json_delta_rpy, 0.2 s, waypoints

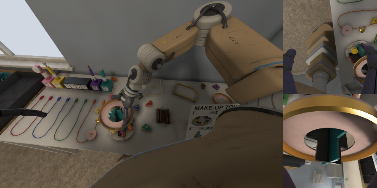R 334 -33 179, 4 55 -83, -100 6 0, 126, tips 0 -92 135, 0 89 136. L 309 229 321, 0 0 -100, 76 -65 0, 126, tips 0 75 146, 0 -74 147. Base. Head -29 52. Camera 86 -36 610, 54 -30 -79, -48 -88 0

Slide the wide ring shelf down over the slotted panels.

{"right": {"position": {"x": -0.2, "y": -0.2, "z": -9.7}, "rotation": {"roll": -0.4, "pitch": 0.1, "yaw": -0.1}, "thumb": {"thumb_x": 0.0, "thumb_y": 15.9, "thumb_z": 8.1}, "index": {"index_x": 0.0, "index_y": -23.1, "index_z": 10.0}}, "left": {"position": {"x": -0.1, "y": 0.4, "z": 0.0}, "rotation": {"roll": 0.2, "pitch": -0.1, "yaw": -0.6}, "thumb": {"thumb_x": 0.0, "thumb_y": 0.1, "thumb_z": 0.0}, "index": {"index_x": 0.0, "index_y": -0.1, "index_z": 0.0}}, "base": {"forward": 0.1, "left": 0.2, "turn_left": 0.0}, "head": {"pan": 0.6, "tilt": -0.1}}
